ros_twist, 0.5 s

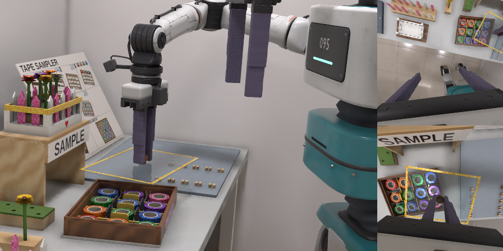R 466 -185 108, -1 0 -100, -54 -84 1, 23. L 345 188 336, 0 0 -100, 0 -100 0, 128. Camera 557 1064 458, -15 -97 -21, -99 14 6

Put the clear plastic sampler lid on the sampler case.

right_twist: {linear: {x: 0.065, y: 0.181, z: -0.043}, angular: {x: -0.01, y: 0.00, z: 0.58}}
right_gripper: {position: 0.013}
left_twist: {linear: {x: 0.000, y: 0.000, z: 0.000}, angular: {x: 0.00, y: 0.00, z: 0.00}}
left_gripper: {position: 0.128}
